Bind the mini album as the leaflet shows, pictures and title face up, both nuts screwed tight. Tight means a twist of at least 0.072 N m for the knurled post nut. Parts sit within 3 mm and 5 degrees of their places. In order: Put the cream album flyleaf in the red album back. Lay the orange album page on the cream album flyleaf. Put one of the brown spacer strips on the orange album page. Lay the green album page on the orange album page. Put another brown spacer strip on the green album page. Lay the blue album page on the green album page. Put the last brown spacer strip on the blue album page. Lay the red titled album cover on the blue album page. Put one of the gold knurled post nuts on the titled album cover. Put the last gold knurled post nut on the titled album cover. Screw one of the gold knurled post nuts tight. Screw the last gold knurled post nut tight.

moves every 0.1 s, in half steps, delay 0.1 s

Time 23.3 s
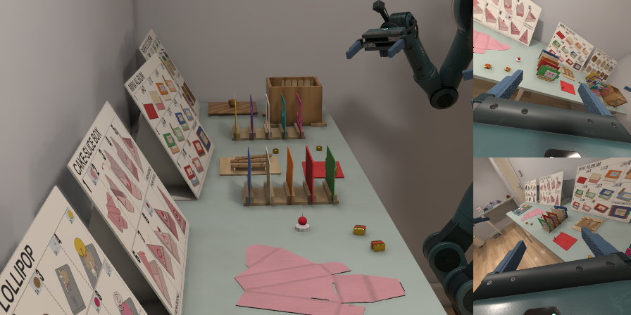C517 R586586760446526420419512558110e654628835 L617584642406528518510471595110e705627662

hold
B502502500
B506506499
B511512499
B516518498
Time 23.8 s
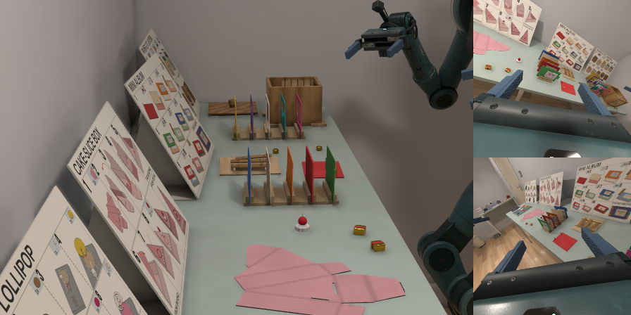C517 R584586757446526420419512558110e652628833 L614584640406528518510471595110e703627659

B522523498
B526528497
B530532497
B532534496
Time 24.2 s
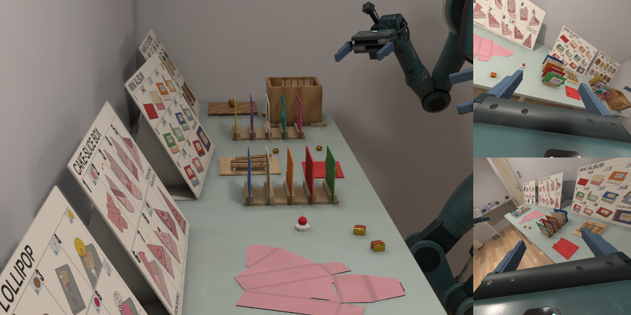C517 R574586746446526420420512559110e643628821 L604584628406528519511471595110e693627647

B533535496
B533536496
B533535497
B532533497
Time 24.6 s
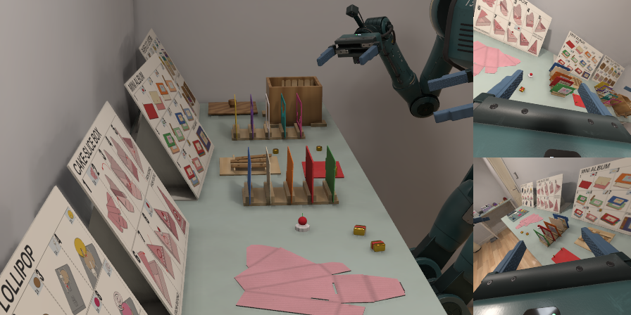C517 R561586731445526421420512559110e631628805 L589584613406528520512471595110e678627631

B529530497
B525527497
B521523498
B516518498
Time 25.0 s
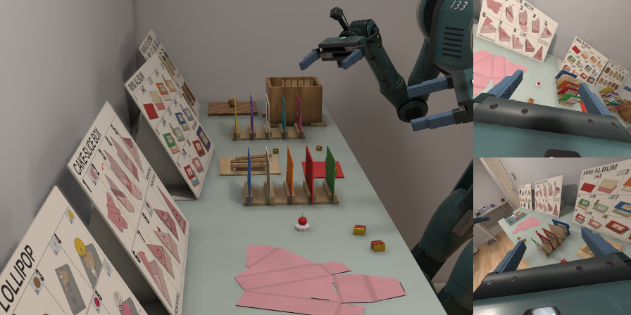C517 R550586719444526421421512560110e621628793 L577584601406528521513471595110e667627618

B511512499
B505506499
hold
hold
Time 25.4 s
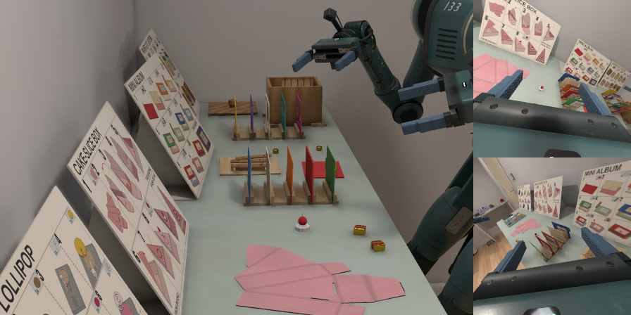C517 R547586716444526422421512560110e618628790 L574584598406528521513471595110e664627615

hold
hold
R498502498503496503500 L491504506498506500460
R499506494509492508500 L483508515494512499460
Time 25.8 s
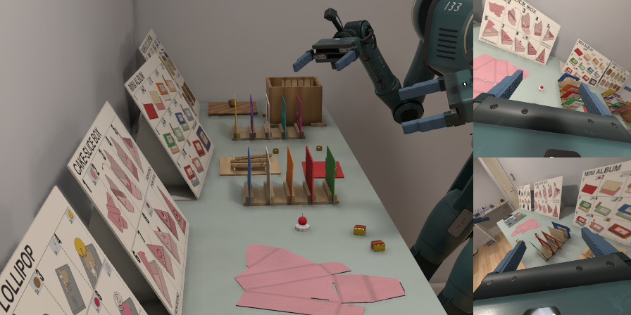C517 R548586717444526421421511560110e618628790 L574584598406528522514471595109e664627615

R496510489514488513500 L469514522490520498460
R497514487519486516500 L459520530488528498460
R497516485523482519500 L452524535486532497460
R497518483524480520500 L451524537486534497460
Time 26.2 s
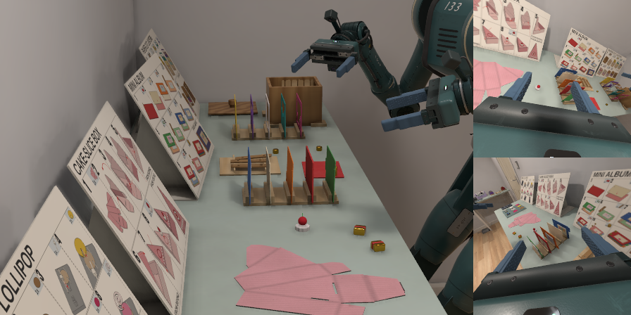C517 R547588714449530420415496553110e616626792 L567588603412531535529478593073e660626610

R495518483524480520500 L451524537486534497460
R495518483524480521500 L451524537484534497466
R497518483524480521500 L452524535484534497500
R497518485524480520500 L454524535486534497500
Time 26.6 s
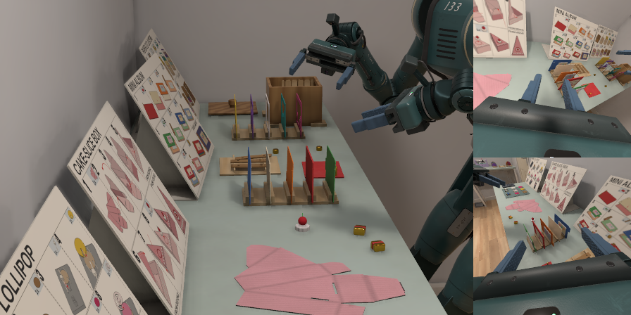C517 R546593710456538419411472535110e609622796 L555594612426539554554488583033e650622598

R497518485523480519500 L454524535486534497500
R495516485523480519500 L454524533484532497500
R495516485524480521500 L454524533484532497500
R495518485524480521500 L454524533486534497500
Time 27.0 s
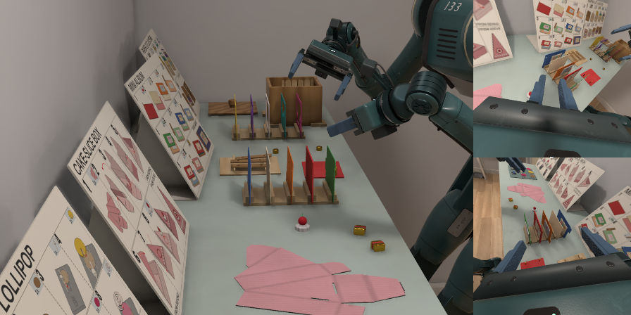C517 R545596707462546420412454515110e603618797 L545599620442547566573495568026e638616589

R495520485524480520500 L454524533486534497500
R495518485524480520500 L452524533484534497500
R497516487523482519500 L453524531484534497500
R497514487521482519500 L455524531486534497500
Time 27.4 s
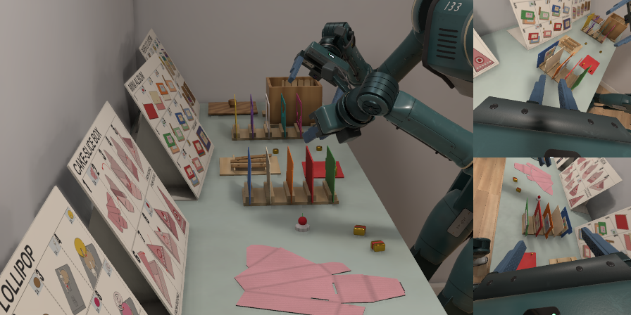C517 R544600704466554423419442496110e598615796 L536603626459555573587498550026e626611585

R496512489516486514500 L455522531486534497500
R497508493510492508500 L455522531484534497500
R498504498505496505500 L455524529484534497500
L455524531486532497500
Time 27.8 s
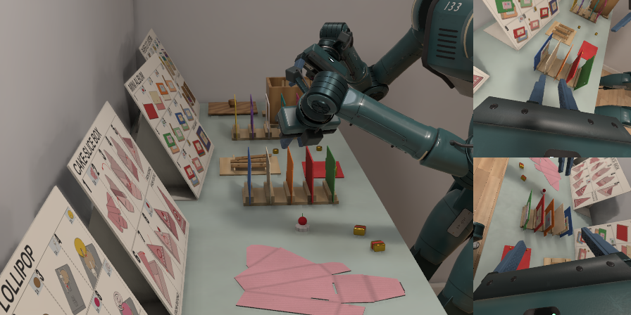C517 R544602702467559426426436482110e594613795 L525609633482565574597500523026e603605589

L456530536486530499500
L463536539488526499500
L478534536492516498500
L490526529
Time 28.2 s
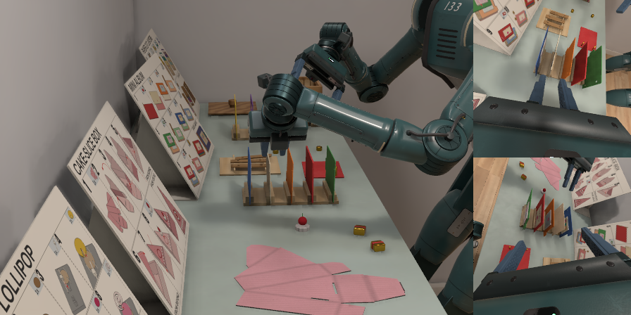C517 R543602702467558426426435482110e594613796 L517616641497570571600500505026e590601597

L499516516
L501510506
hold
L500500502
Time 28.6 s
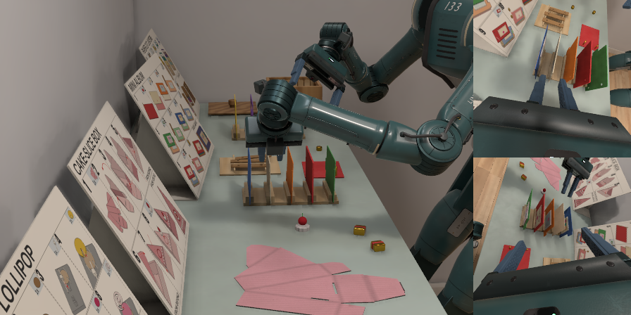C517 R544602702467558426426435482110e594613796 L517619643497571571600500505026e590602598

hold
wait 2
L500504510500502500500e496508511
L499512524500504500500
L500522539500506500500
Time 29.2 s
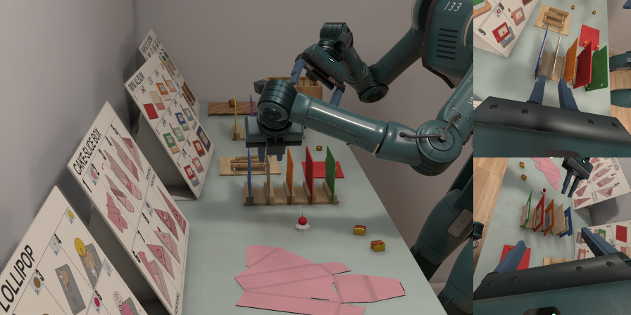C517 R544602702467558426426435482110e594613796 L517619644497571571600500504026e589603598

L499528545500506500500
L500536547
L499538543
L501534535
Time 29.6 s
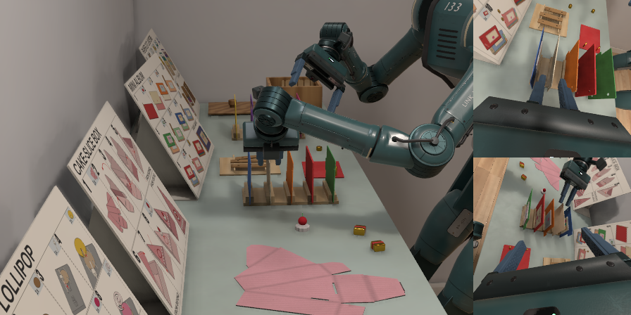C517 R544602702467558426426435482110e593613796 L516626654500571571600500501026e588607604

L501524525
L501512513
L499504504
hold
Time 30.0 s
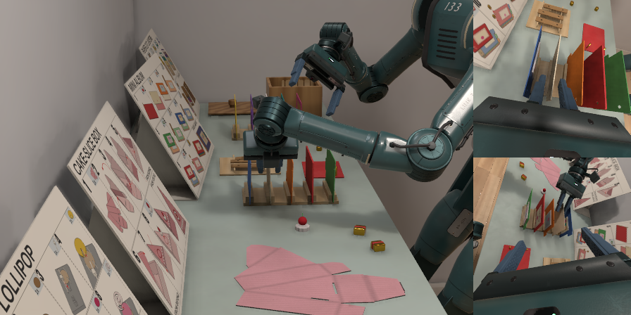C517 R544602702467558426426435482110e593613796 L516630659500571571600500501026e588608606

L500500500500500500474
hold
hold
hold
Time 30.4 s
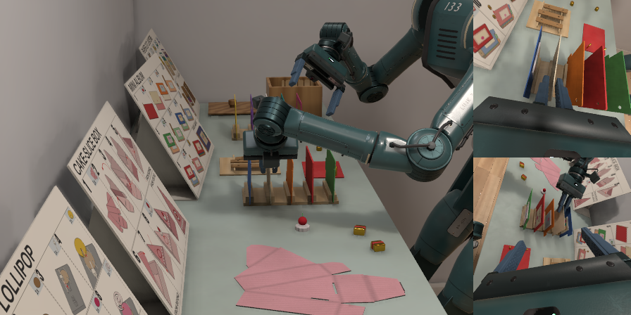C517 R544602702467558426426435482110e594613796 L516630659500571571600500501009e588608606

hold
hold
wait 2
L498482498
L498460500
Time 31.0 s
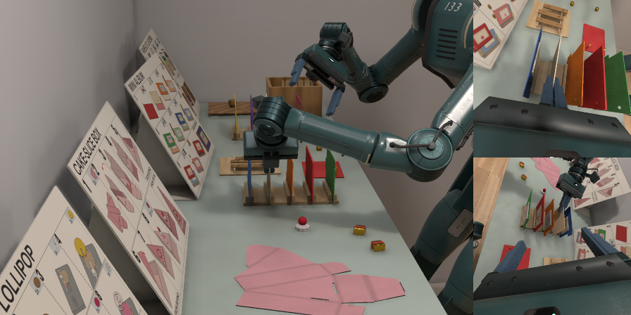C517 R544602702467558426426435482110e594613796 L516630659500571571600499501001e588608605

L498430500
L500410502
L502396502500500500500e473468500
L503398507501498496500e471464504
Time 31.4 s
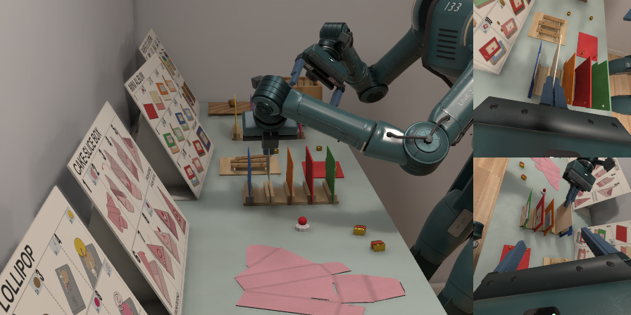C517 R544602702467558426426435482110e594613796 L516617658500571571600500501001e585604604

L511424523501496484500e473462500
L523458538504494472500e480472500
L527484545506492464500e487482501
L528500549506490462500e492494507
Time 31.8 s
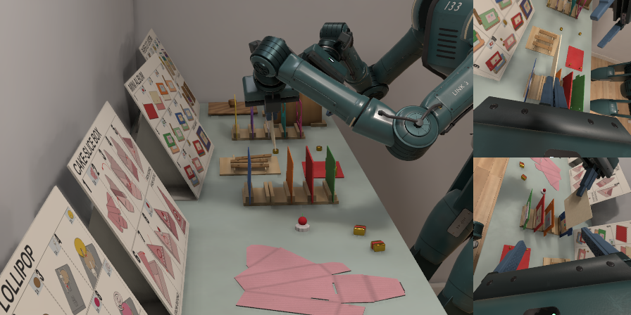C517 R544602702467558426426436482110e594613796 L520600664507569572599485504001e579596605

L528508551504490464500
L528510551504490464500
L528508549506492462500
L528508549506492462500
